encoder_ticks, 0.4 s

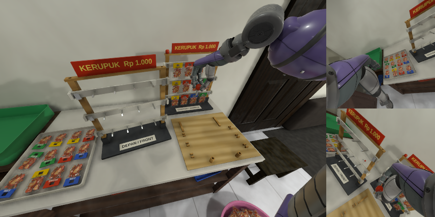R joints 108 98 -56 125 89 -70 23, 423 -367 1068, 5 0 -100, 99 12 5, 13, tips 15 30 124, 22 60 125, 4 57 126, -13 54 122. L joints 25 85 53 130 95 -101 37, 356 343 1140, 0 0 -100, -100 0 0, 96, tips 15 12 123, 21 -106 124, 4 -106 125, -13 -107 122. Torso joints 386. Base. Head -32 40. Camera 172 -45 1275, 65 -41 -64, -53 -85 0
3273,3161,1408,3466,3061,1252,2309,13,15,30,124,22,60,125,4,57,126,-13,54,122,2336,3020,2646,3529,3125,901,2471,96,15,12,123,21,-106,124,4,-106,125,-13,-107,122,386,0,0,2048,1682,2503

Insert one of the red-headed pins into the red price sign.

3363,2905,1477,3323,2994,1038,2361,0,17,47,118,20,48,121,5,51,123,-13,54,122,2333,3014,2643,3533,3119,903,2470,96,15,12,123,21,-106,124,4,-106,125,-13,-107,122,389,0,0,2048,1682,2503
